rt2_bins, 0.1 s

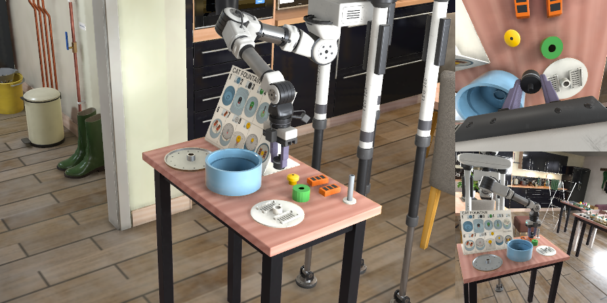R 576 319 915, -1 1 -100, -17 99 1, 37. Base. Camera 1495 1881 1763, -39 -82 -41, -91 42 1

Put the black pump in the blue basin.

0 140 114 132 128 128 128 188 128 128 128
